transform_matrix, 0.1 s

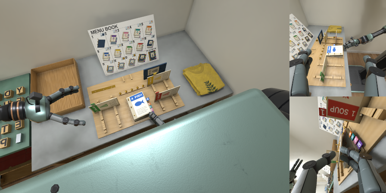R 307 -145 76, 93 35 -10, -2 -23 -97, 10, tips 0 -14 145, 12 14 146, -12 13 146. L 381 145 317, 0 -87 -50, -100 0 0, 126, tips 0 75 145, 12 -74 147, -12 -74 147. Base. Camera 109 -22 777, 41 -17 -90, -37 -93 0
right matrix: 0.360 -0.022 0.933 0.307 -0.910 -0.231 0.345 -0.145 0.208 -0.973 -0.103 0.076; gripper: 0.010; thumb: 0.000 -0.014 0.145; index: 0.012 0.014 0.146; middle: -0.012 0.013 0.146
left matrix: -0.001 -1.000 0.000 0.381 -0.497 0.001 -0.868 0.145 0.868 -0.001 -0.497 0.317; gripper: 0.126; thumb: 0.000 0.075 0.145; index: 0.012 -0.074 0.147; middle: -0.012 -0.074 0.147
base: 0.000 0.000 0.000

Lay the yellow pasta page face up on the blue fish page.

right matrix: 0.442 0.051 0.895 0.301 -0.847 -0.303 0.436 -0.167 0.293 -0.952 -0.091 0.090; gripper: 0.016; thumb: 0.000 -0.017 0.145; index: 0.012 0.016 0.147; middle: -0.012 0.016 0.146
left matrix: -0.002 -1.000 0.000 0.380 -0.498 0.001 -0.867 0.145 0.867 -0.002 -0.498 0.317
